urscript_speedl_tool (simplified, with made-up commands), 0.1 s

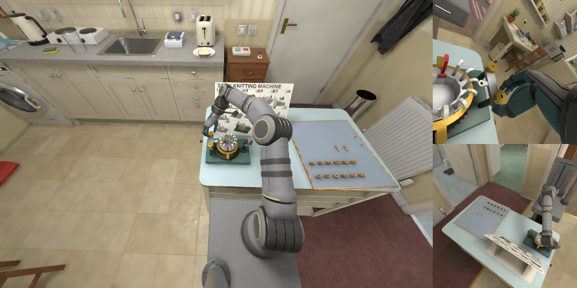R -27 574 484, 0 100 0, -78 0 -62, 31, tips 13 17 104, 20 61 105, 5 61 106. Base. Camera 699, 0 81 58, 100 0 0

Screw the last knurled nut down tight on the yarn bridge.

speedl(in_tool([0.000, 0.000, 0.000, 0.00, 0.00, 0.16]), a=5)
rq_move(170)
set_thumb([0.001, 0.025, 0.000])
set_index([0.000, -0.030, 0.000])
set_middle([0.000, -0.030, -0.005])
set_base([0.000, 0.000, 0.00])
